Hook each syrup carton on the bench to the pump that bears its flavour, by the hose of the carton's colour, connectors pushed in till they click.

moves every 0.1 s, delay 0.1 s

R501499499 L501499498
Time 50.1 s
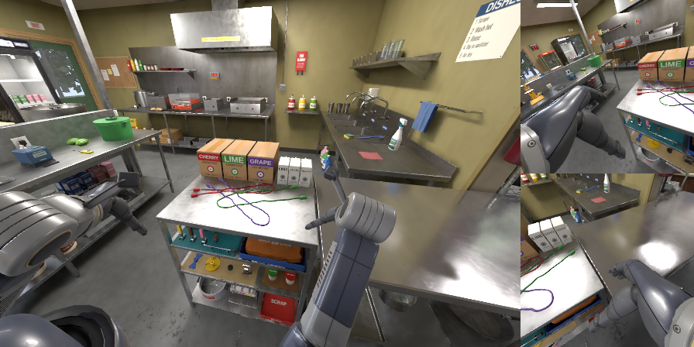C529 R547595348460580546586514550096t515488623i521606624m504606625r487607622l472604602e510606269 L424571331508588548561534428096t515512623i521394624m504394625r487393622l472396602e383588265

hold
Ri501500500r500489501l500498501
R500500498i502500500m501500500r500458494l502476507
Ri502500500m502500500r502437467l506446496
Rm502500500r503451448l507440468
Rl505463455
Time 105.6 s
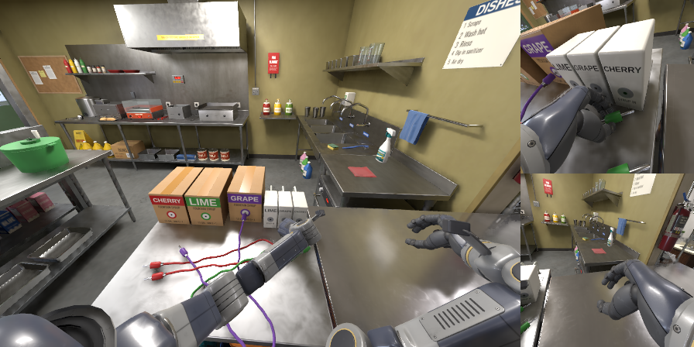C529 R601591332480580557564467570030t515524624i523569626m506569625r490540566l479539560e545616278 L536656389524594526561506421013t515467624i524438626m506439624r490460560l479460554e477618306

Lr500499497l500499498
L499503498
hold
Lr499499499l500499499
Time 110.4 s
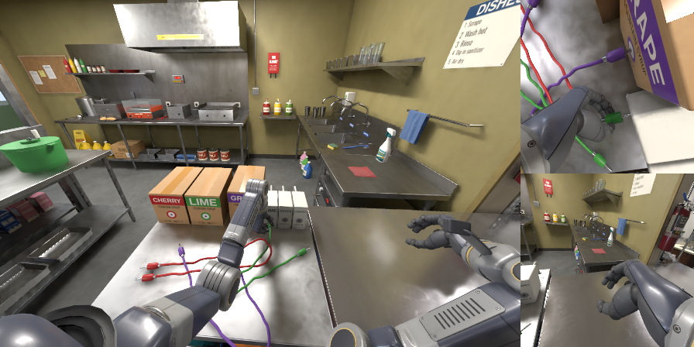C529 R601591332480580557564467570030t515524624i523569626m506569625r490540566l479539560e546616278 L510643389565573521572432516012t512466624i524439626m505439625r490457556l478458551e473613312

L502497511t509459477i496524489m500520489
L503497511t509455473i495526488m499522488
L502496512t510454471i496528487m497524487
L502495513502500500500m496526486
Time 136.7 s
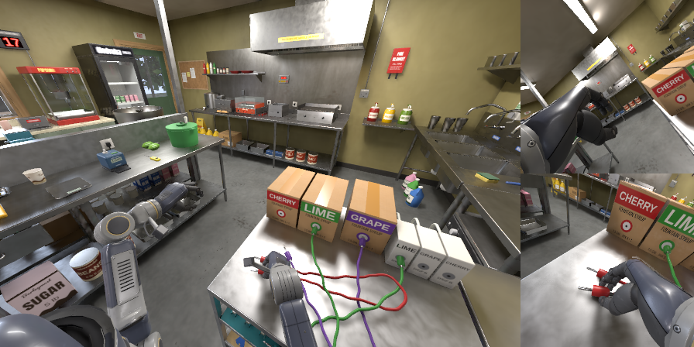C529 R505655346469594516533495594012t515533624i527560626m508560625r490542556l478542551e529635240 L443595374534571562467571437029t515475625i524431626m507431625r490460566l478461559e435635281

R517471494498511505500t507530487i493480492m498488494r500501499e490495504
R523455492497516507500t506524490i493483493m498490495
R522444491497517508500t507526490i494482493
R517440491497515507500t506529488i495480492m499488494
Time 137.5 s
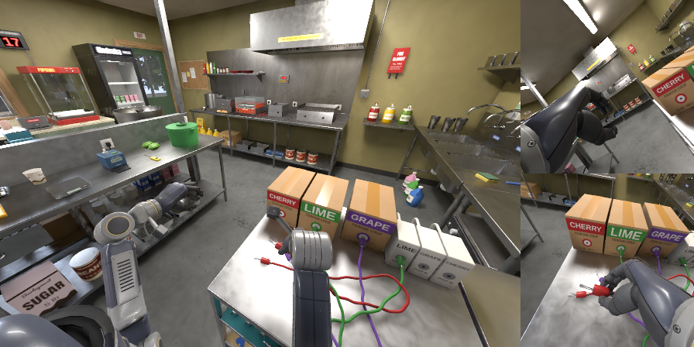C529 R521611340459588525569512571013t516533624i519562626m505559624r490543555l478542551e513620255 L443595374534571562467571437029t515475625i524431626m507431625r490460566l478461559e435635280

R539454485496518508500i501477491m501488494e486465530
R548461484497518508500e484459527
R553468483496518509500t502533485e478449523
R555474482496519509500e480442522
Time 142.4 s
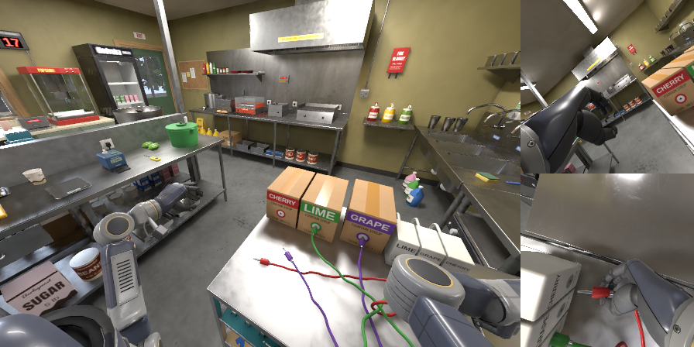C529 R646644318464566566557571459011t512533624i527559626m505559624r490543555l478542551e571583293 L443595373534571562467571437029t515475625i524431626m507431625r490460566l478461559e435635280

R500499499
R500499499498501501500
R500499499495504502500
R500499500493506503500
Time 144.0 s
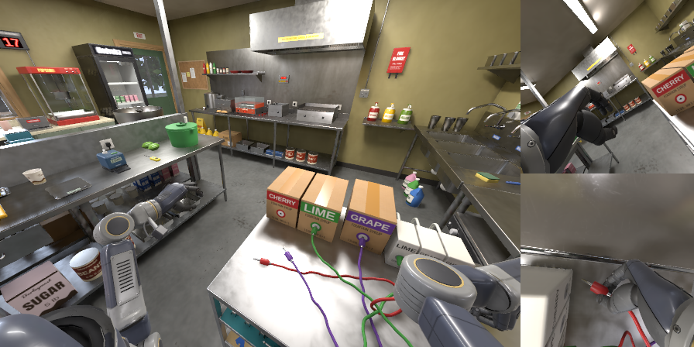C529 R647644319467575557541566437008t524535625i515562627m505552623r490543555l478542551e575582292 L443595373534571562467571437029t515475625i524431626m507431625r490460566l478461559e435635280

Rt492527489i505478492m500495497
Rt490525490m500496498
Rt489525490
Rt495526489i500478492m500492495
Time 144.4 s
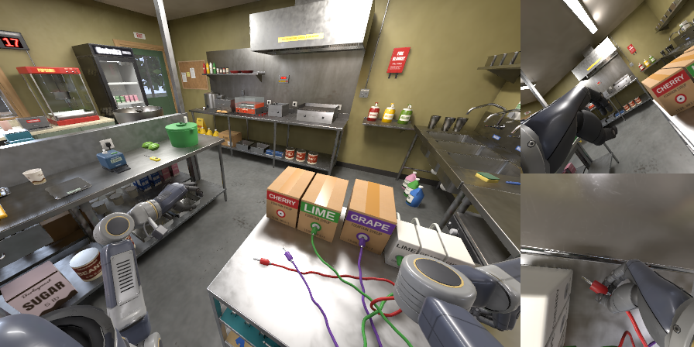C529 R647644319467575557541566437010t522534625i522563628m505555625r490543555l478542551e575582292 L443595373534571562467571437029t515475625i524431626m507431625r490460566l478461559e435635280

Rt498531487i498477492m500489494
Rt500534485i497476491m500487493
R500500499501499500500t500537483i496474490m499486492
R500500499503497499500e499497501
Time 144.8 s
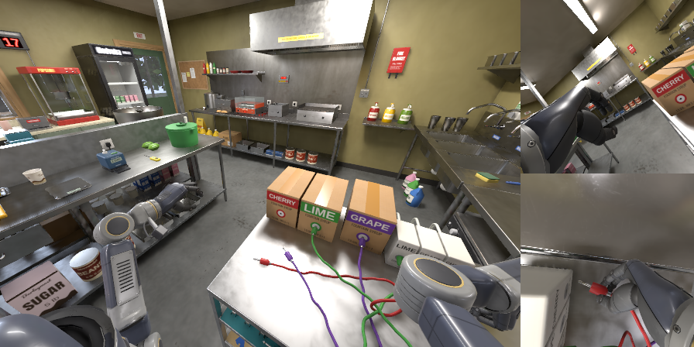C529 R647644319467575558541566438010t520533625i524562628m506555625r490543555l478542551e575582292 L443595373534571562467571437029t515475625i524431626m507431625r490460566l478461559e435635280

R499500498505494497500
R499499497507491496500t499534484i497475490m501489493
R499500496509489495500t499535484i497474490
R499501497511488494500t499536483i498473490m501488494
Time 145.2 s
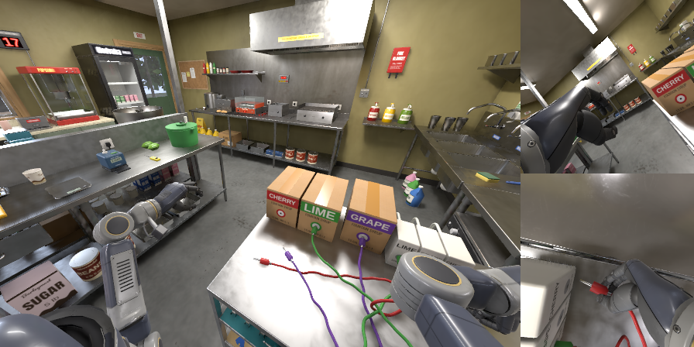C529 R647643318464571560550569448009t521534625i521563628m505553624r490543555l478542551e573582293 L443595373533571562467571437029t515475625i524431626m507431625r490460566l478461559e435635280

R500500497511488493500t498533484i501474490m500490494
R500500497510489494500t493525490i505478493m500495498
R499500497509490495500m500495497
R500500497507492496500t493528489i497476492m499492496
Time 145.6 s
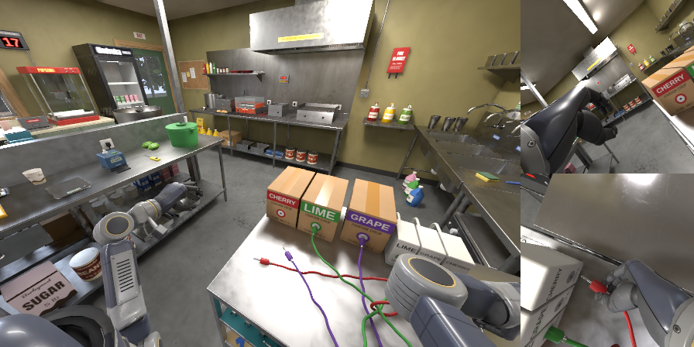C529 R646643318459564565565571471009t525535625i523564628m506553624r490543555l478542551e572583293 L443595373533571562467571437029t515475625i524431626m507431625r490460566l478461559e435635281

R500500498505494497500t495532486i497474490m499490494
Rt495535484i497473490m499489494
Rt496537482i496472489m499488493
hold
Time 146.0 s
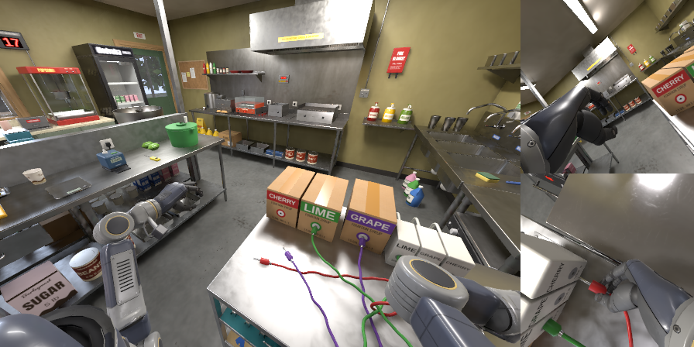C529 R646644317457562566568570478010t522533626i528561628m504553624r490543555l478542551e572584293 L443595373534571562467571437029t515475625i524431626m507431625r490460566l478461559e435635281

hold
hold
hold
R501499501497501502500
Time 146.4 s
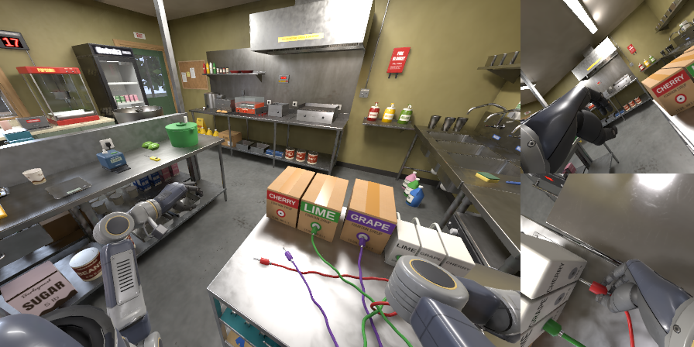C529 R646644317457562566568570478009t522533625i524562628m501552623r490543555l478542551e572584293 L443595373534571562467571437029t515475625i524431626m507431625r490460566l478461559e435635281

R502499503494502504500
R503499504491503505500
R502500505490504506500e510494498
R502499503492503504500
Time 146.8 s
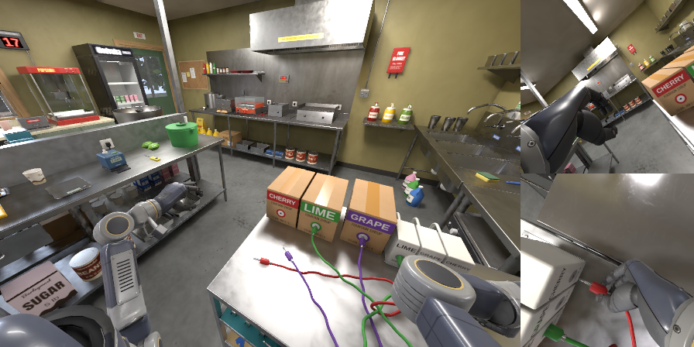C529 R647644319455567559561571466009t522533625i524562628m501552623r490543555l478542551e575582292 L443595373534571562467571437029t515475625i524431626m507431625r490460566l478461559e435635280

R502499501495502503500
R501499500497501501500
hold
hold
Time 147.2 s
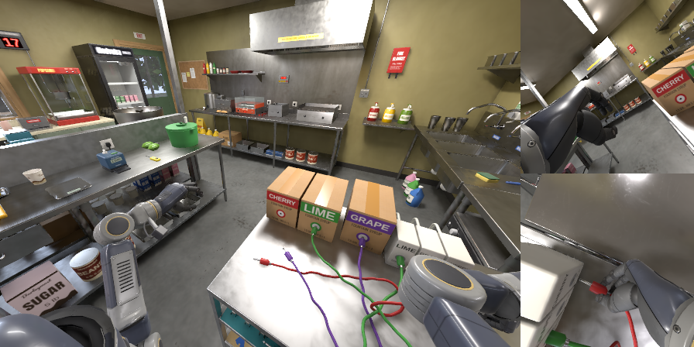C529 R647644320455569557559571461009t522533625i524562628m501552623r490543555l478542551e577582292 L443595373534571562467571437029t515475625i524431626m507431625r490460566l478461559e435635280

hold
R500498500
R500495501
R500494501
R501495501
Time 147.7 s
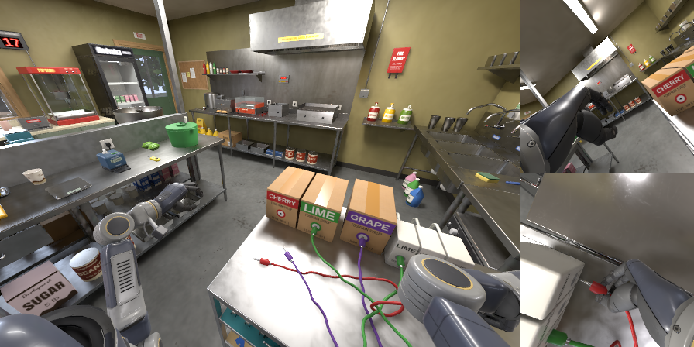C529 R647643321455569557559571461009t522533625i524562628m501552623r490543555l478542551e577581292 L443595373534571562467571437029t515475625i524431626m507431625r490460566l478461559e435635280

R501498501
R502499502
R502500502
R502499502
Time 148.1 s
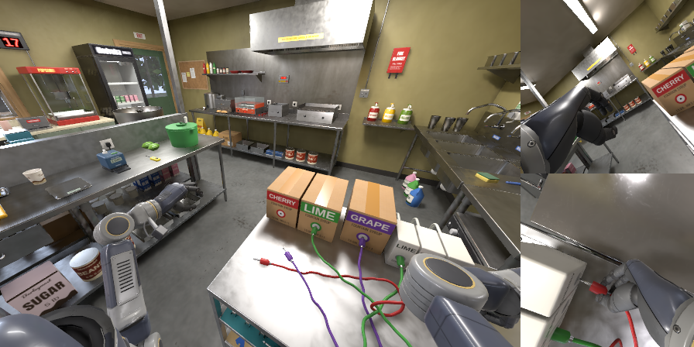C529 R648642322455569557559571461009t522533625i524562628m501552623r490543555l478542551e578581292 L443595373534571562467571437029t515475625i524431626m507431625r490460566l478461559e435635280

R502499502
R502499502
hold
hold
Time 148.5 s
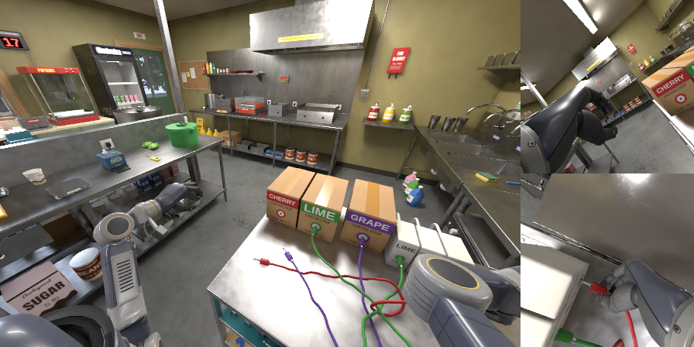C529 R649642323455569557559571461009t522533625i524562628m501551623r490543555l478542551e578581291 L443595373534571562467571437029t515475625i524431626m507431625r490460566l478461559e435635280

hold
R500502498504499499500
R501504498507498497500
R501504499507498496500
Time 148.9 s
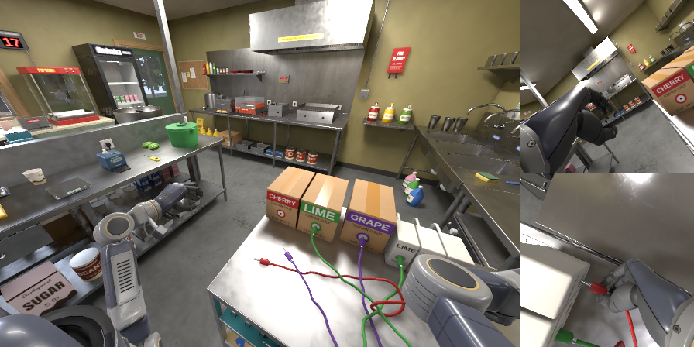C529 R649643323456567560561571465009t522533625i524562628m501551623r490543555l478542551e578582291 L443595373534571562467571437029t515475625i524431626m507431625r490460566l478461559e435635280

R502504500507499496500t497531487i497476491m504493496
R502503501505499497500t496526490i497479493m504496498
R503501502503499498500t496529488i495478492m503493496
R502499504t497533486i493477492m500491495
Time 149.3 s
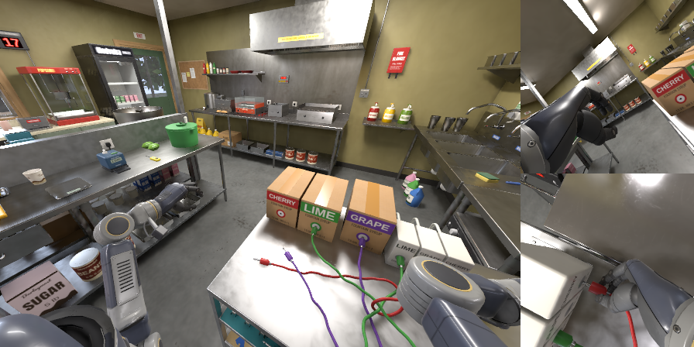C529 R650644324457564564564571471010t522533626i525562628m506553624r490543555l478542551e576583292 L443595373534571562467571437029t515475625i524431626m507431625r490460566l478461559e435635280

R502499505t498536484i494475490m499489494
R502499505t498539481i494474489m499488493
Ri495473489
hold
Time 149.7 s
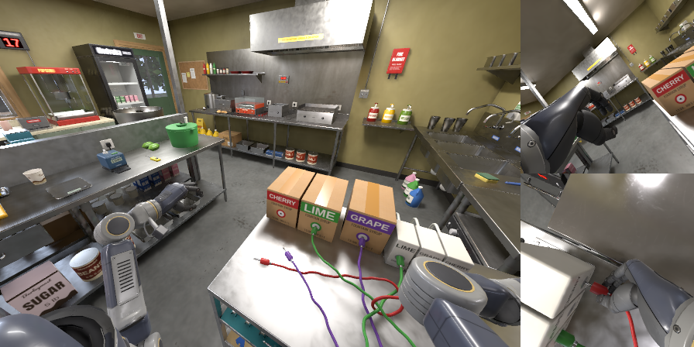C529 R651644325458564564564571471009t520533625i523562628m503552623r490543555l478542551e578583292 L443595374534571562467571437029t515475625i524431626m507431625r490460566l478461559e435635281

Rm502489494
hold
Ri490475490
hold
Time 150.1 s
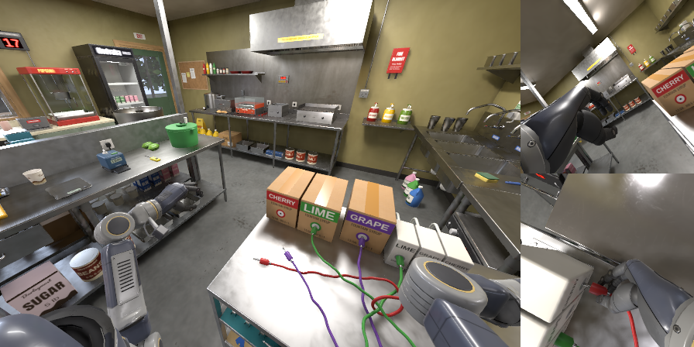C529 R651645325458564564564571471009t520532626i529561628m506552623r490543555l478542551e577583292 L443595374534571562467571437029t515475625i524431626m507431625r490460566l478461559e435635281

hold
hold
hold
hold
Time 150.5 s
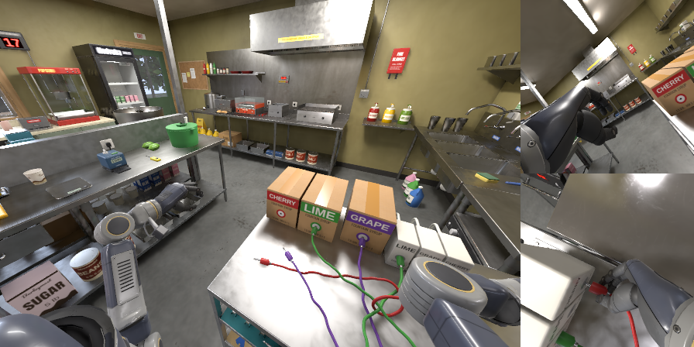C529 R651644325458564564564571471009t521533626i528562628m506552623r490543555l478542551e577583292 L443595374533571562467571437029t515475625i524431626m507431625r490460566l478461559e435635281

hold
hold
hold
hold
